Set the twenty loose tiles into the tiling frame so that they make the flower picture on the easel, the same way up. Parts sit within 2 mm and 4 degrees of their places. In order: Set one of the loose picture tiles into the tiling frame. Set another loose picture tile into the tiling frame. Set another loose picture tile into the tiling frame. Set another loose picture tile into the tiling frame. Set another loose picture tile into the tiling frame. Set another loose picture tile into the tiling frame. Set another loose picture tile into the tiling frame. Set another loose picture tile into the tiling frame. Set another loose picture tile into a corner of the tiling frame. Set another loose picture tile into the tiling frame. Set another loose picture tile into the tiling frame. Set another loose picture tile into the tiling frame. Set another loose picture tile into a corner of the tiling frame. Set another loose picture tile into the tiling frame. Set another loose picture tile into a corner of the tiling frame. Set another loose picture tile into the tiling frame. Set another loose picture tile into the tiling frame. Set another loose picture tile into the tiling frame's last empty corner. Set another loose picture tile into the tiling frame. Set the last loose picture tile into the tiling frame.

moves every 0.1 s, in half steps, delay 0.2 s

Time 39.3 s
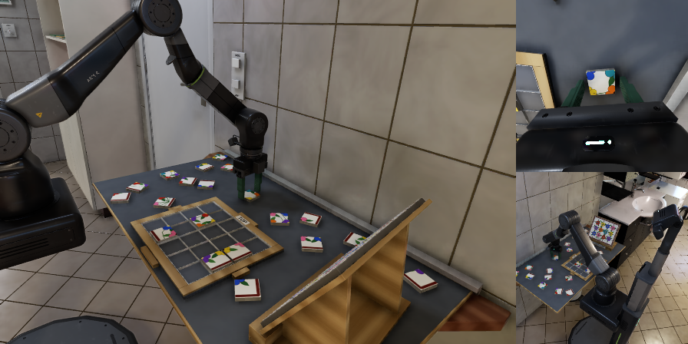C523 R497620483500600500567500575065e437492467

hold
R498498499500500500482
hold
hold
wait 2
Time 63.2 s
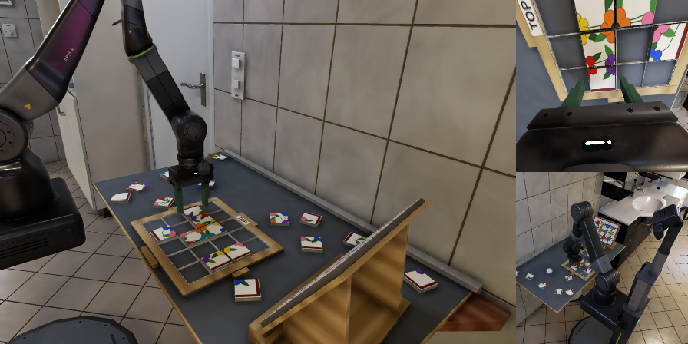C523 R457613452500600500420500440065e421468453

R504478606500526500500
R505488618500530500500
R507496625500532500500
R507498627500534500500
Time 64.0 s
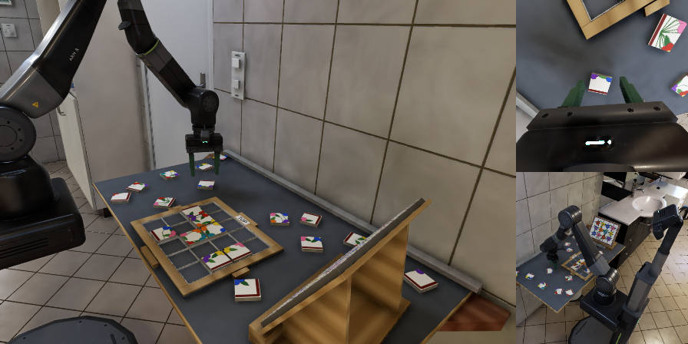C523 R460607499500600500402500479065e412474476

R507502625502532501500
R507504625500532500500
R506512623500532500500
R506522623502532499500
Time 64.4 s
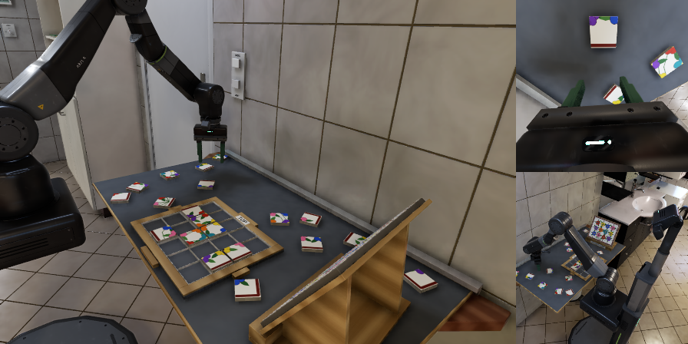C523 R462608528500600500400500503065e411485489

R505530616502530499500
R506534602502526501500
R505532574502520501500
R502524542502512501500
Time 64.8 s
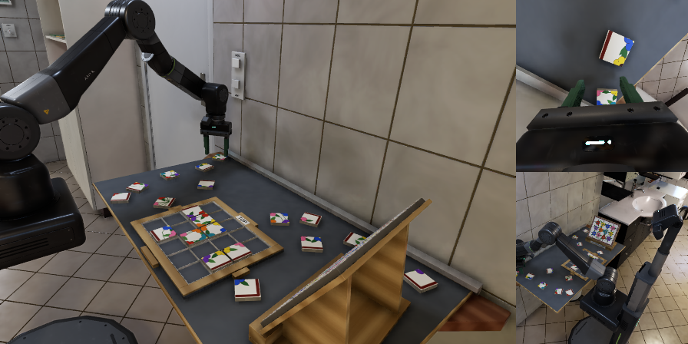C523 R463612552500600499403500524065e411497500

R501516517
R501516502
R501514498501500498500
hold
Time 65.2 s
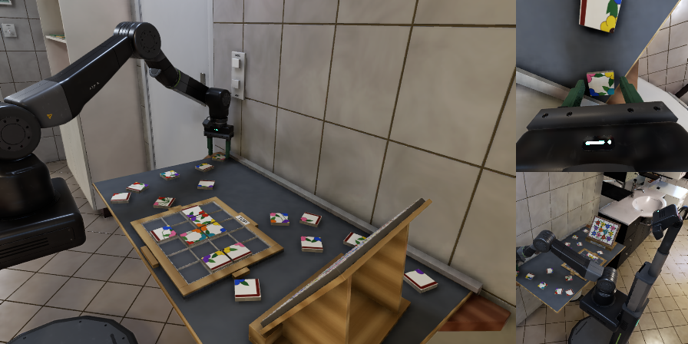C523 R464619564500600500406500534065e411509507

hold
hold
hold
R501498496
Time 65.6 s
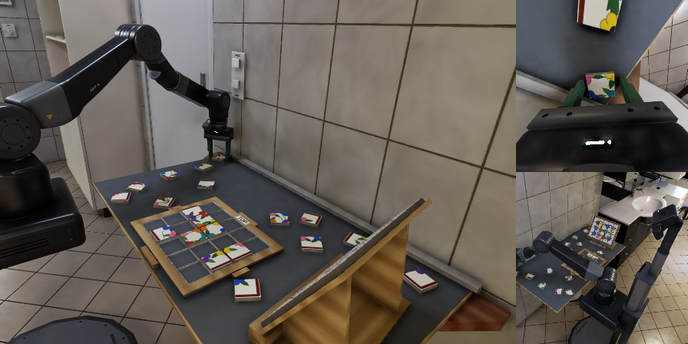C523 R464620564500600500406500534065e411510507

R502498494
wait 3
R501498498500500500482
hold
hold
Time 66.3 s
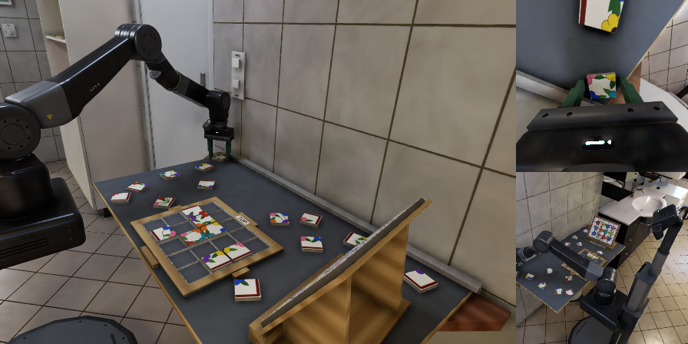C523 R465620563500600500406500534065e412510507

hold
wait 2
R499488498500500500495
R499474498
R500462494
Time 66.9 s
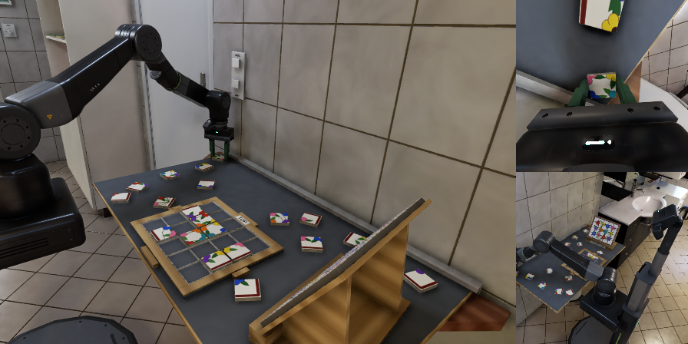C523 R465620563500600500406500534051e412509507

R501456488502498501500
R503456470502494501500
R507462440500490500500
R512472410500484500500
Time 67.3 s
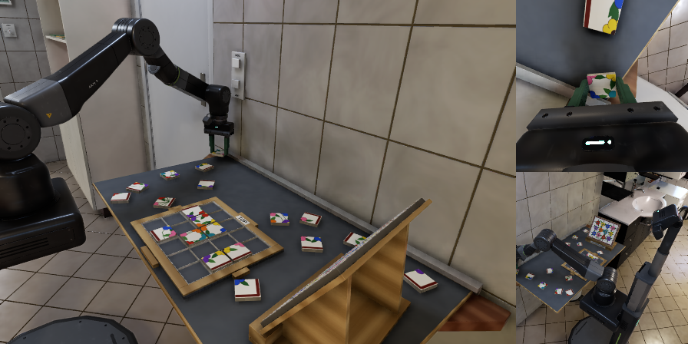C523 R465612561500600500406500533051e411502503

R514482389500478500500
R515490377500476500500
R516494375498476499500
R516496375498476499500
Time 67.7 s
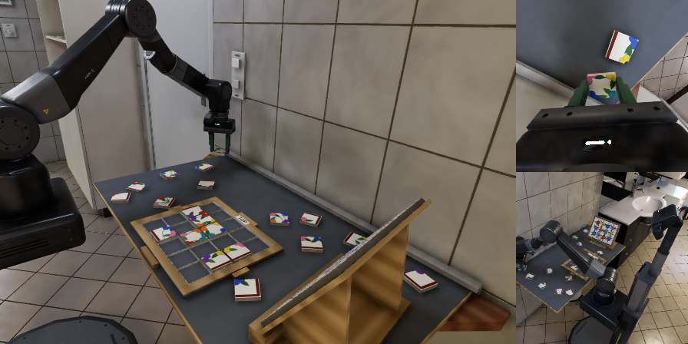C523 R467607541500600501402500519051e413489491

R516498375500476500500
R516498373500476500500
R518498376498476499500
R516498375498476499500
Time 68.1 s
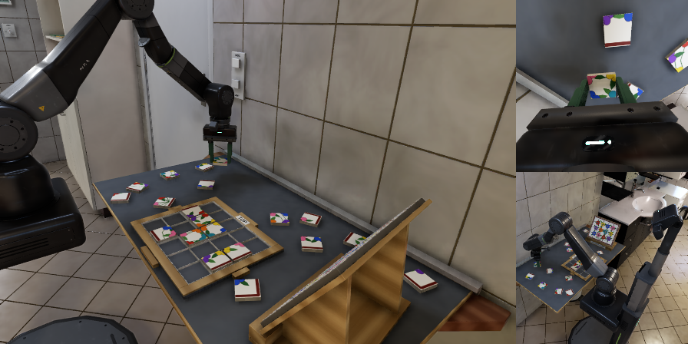C523 R471607513500600501400500501051e417480478

R516498375500476500500
R516498375500476500500
R515498377498476501500
R515496377498476499500
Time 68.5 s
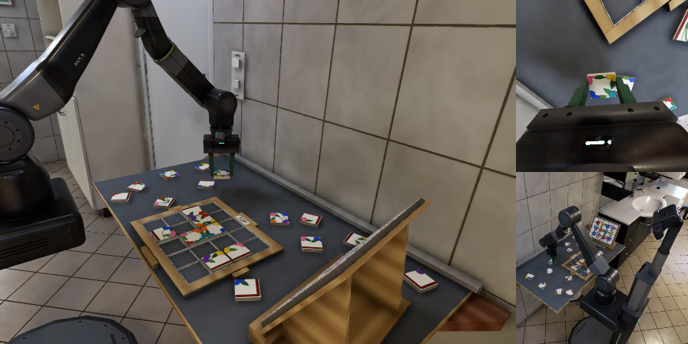C523 R475607485500600501402500482051e422475464

R516498375500476500500
R516498375500476500500
R515498377498476499500
R515502377498476499500
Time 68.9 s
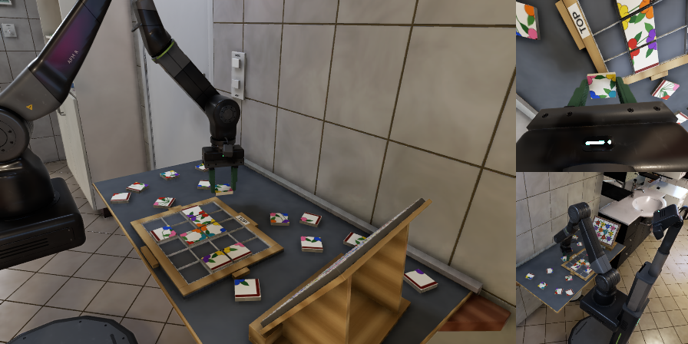C523 R478607458500600501407500464051e427472450

R515510377500476500500
R513518385500478500500
R513524400498480499500
R509522426498484499500
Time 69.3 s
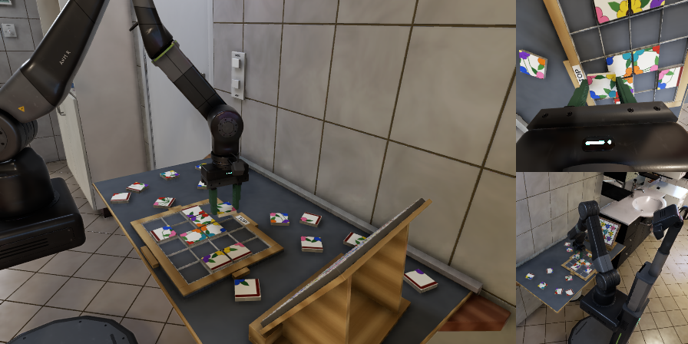C523 R482609430499600501415500448051e432473435

R504518457
R501510482499496498500
hold
R498498501500500500500
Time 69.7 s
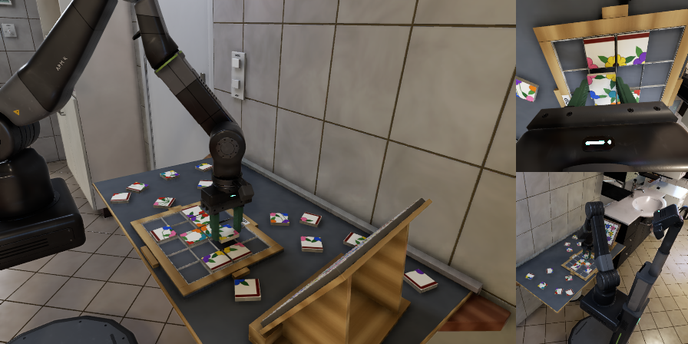C523 R484614416500600500420500440051e437476428

hold
hold
hold
hold
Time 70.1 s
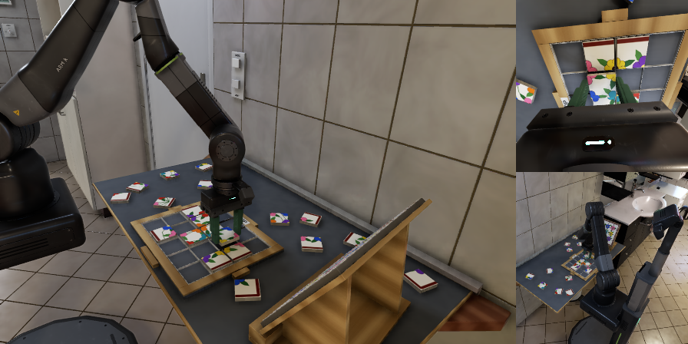C523 R484614416500600500420500440051e437477429

R495496503
hold
hold
R498498501
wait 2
R496506501
R496516501
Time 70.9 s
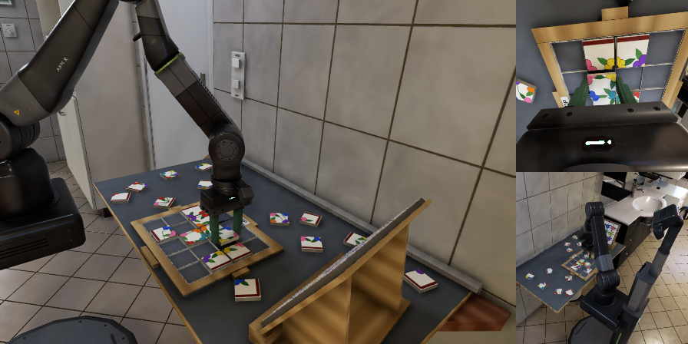C523 R483614417500600500420500440051e437476429

R498518501
R498512501
R498506501
hold
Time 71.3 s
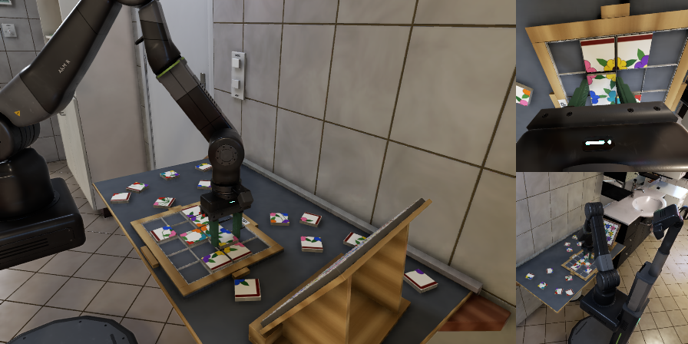C523 R483618417500600500420500440051e439479429

hold
R498498499500500500515
hold
hold
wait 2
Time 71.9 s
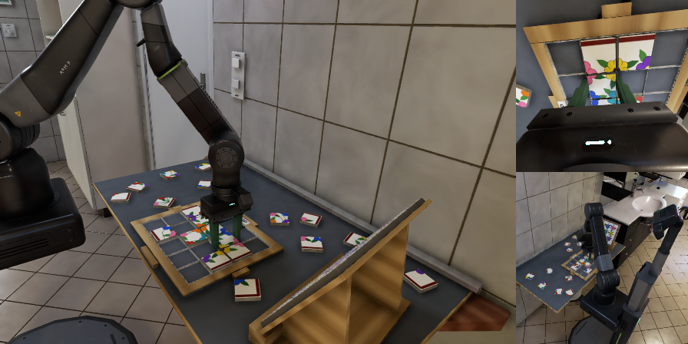C523 R483618417500600500420500440057e439479429

hold
R498492501
R498478501
R499464496500502500500
R503458484500508500500
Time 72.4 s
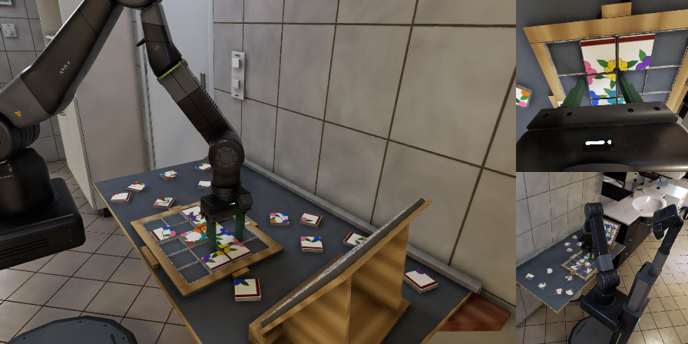C523 R483617417500600500420500440066e438478429

R511464462500518500500
R524474432500530500500
R535490410500540500500
R539512397500546500500
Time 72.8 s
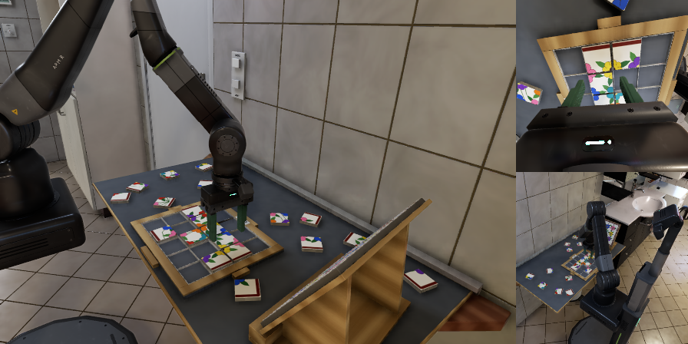C523 R486609411500600500415500448066e435475423

R538528399500546500500
R533534408500542500500
R525532430498532499500
R514524460498518499500
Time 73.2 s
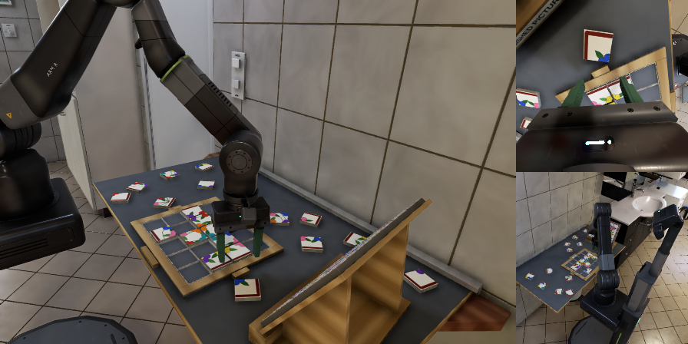C523 R494613388499600501402500480066e442483410

R505518483499508498500
R500516494
R498514499
hold
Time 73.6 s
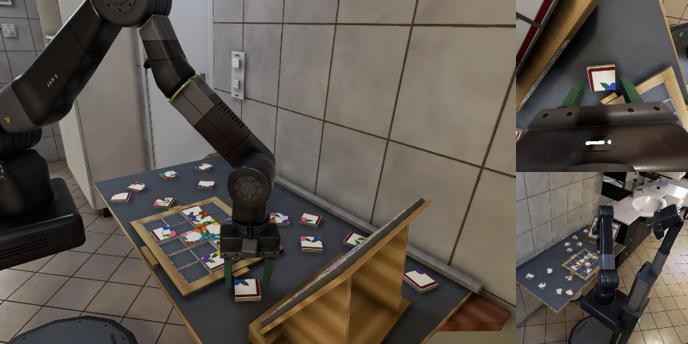C523 R497619380500600500400500492066e445488406

R498500501500500500500
hold
hold
R498442499
R498390499
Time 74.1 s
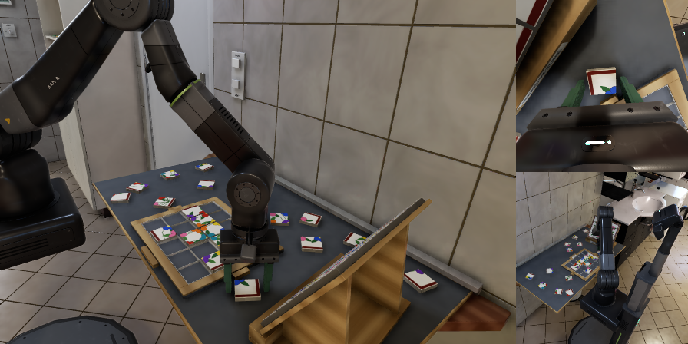C523 R497620380500600500400500492066e446489406

R496380501
R498406501
R500446500
R499480502
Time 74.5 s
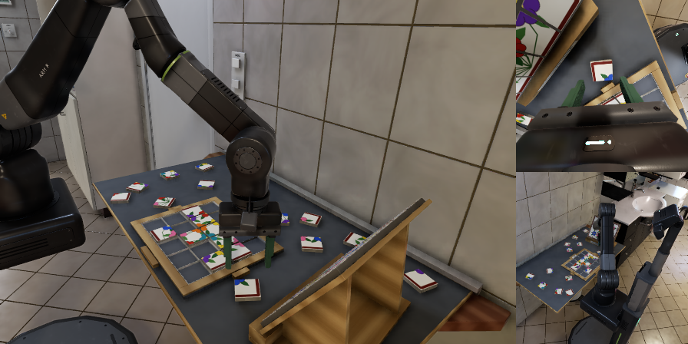C523 R497600380500600500400500492066e435476408

R498496501
hold
hold
hold
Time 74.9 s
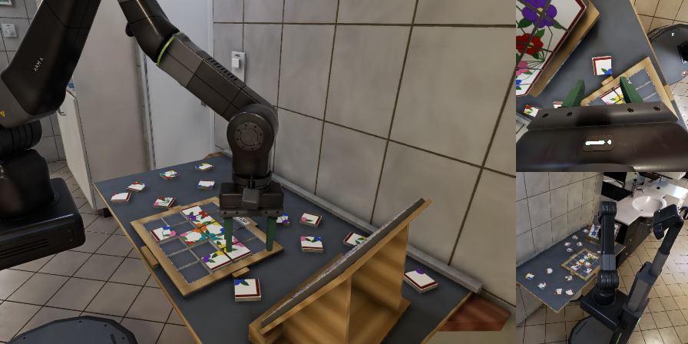C523 R497595380500600500400500492066e434475408

R498588499
R499664498
R499632498
R498550501
R495508503
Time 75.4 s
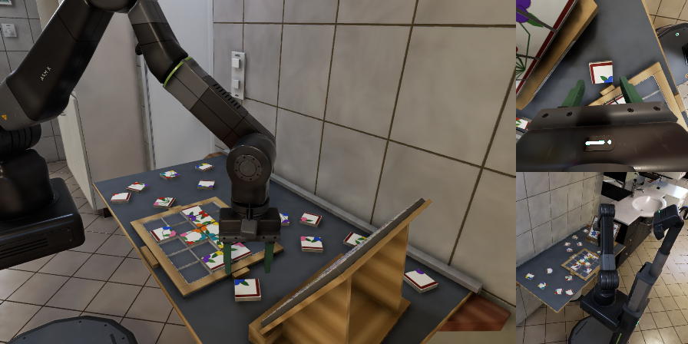C523 R497617380499600500400499492066e445488406

hold
R498500499
hold
R498498499500502500482
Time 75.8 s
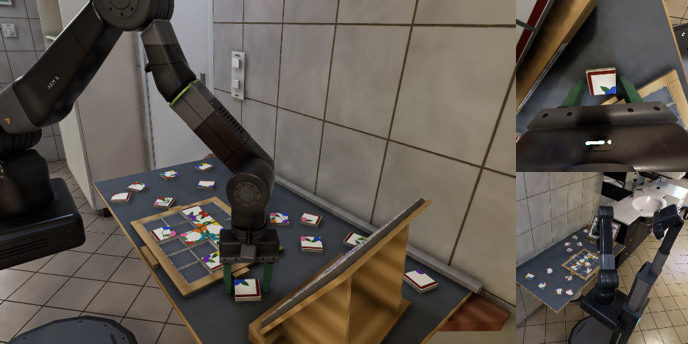C523 R497620380500600500400500492066e446489406

hold
hold
hold
R498496501
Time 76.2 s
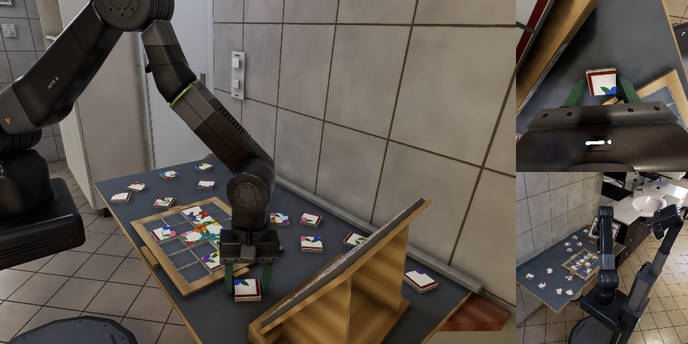C523 R497620380500600500400500493051e446489406

R498484501
R498468501500500500495
R495458503500502500500
R490456507500510500500
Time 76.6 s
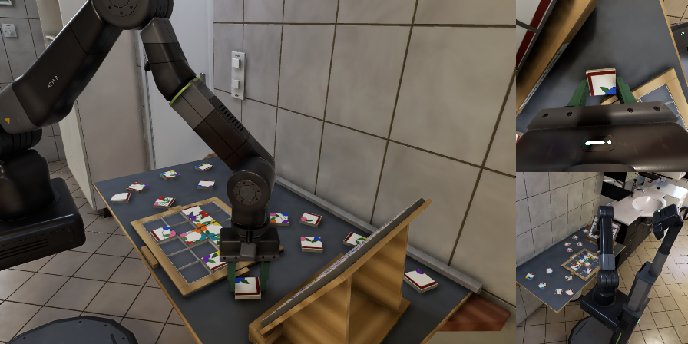C523 R497617380500600500400500493051e444487406

R475460520500526500500
R459466534500544500500
R447476545500562500500
R439486553500572500500
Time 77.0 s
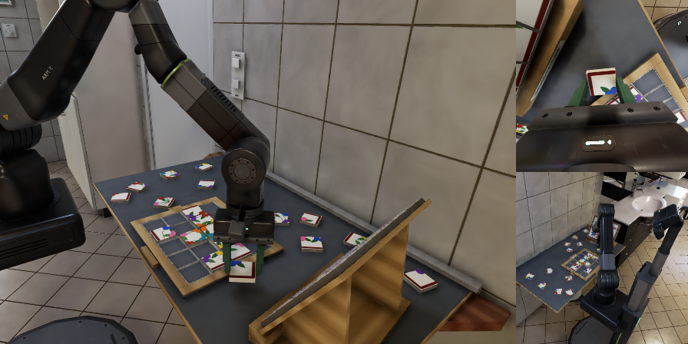C523 R492609384500600500401500513051e438479409

R434494556500576500500
R431498557500576500500
R434498556500576500500
R434496556500578500500
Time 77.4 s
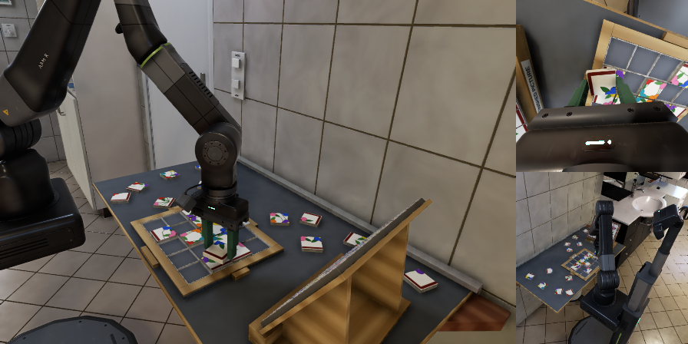C523 R478607396500600500424500564051e431471417

R434498556502578501500
R433498557502576501500
R435498558500576500500
R433498557500578500500
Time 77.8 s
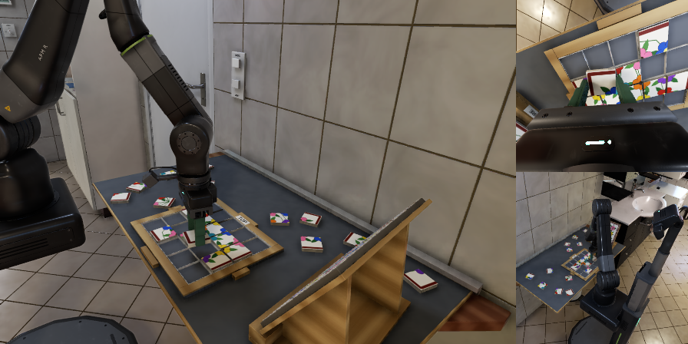C523 R464607409500600500472500596051e425466424

R434498556502578501500
R434500556502576501500
R434506556500576500500
R436514554500576500500
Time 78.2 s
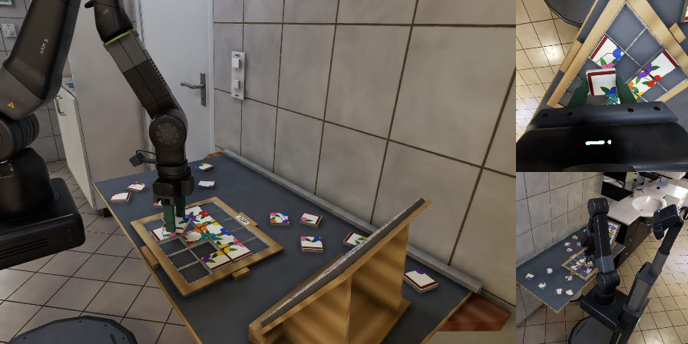C523 R450607422500600500531500595051e418462433

R442520550502570501500
R452524542502558501500
R469520526500538500500
R481514513500520500500
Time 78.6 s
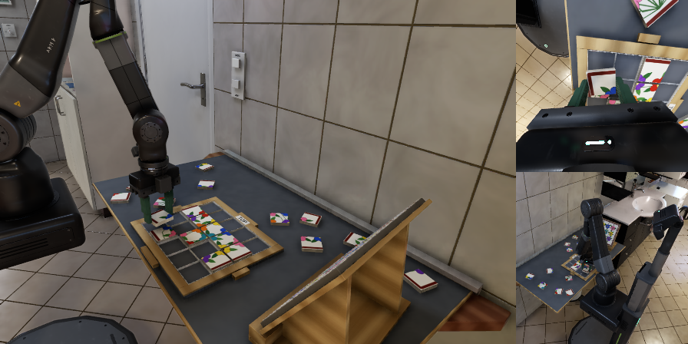C523 R437612433500600500574500567051e417463443

R493506504
R498502501
hold
hold
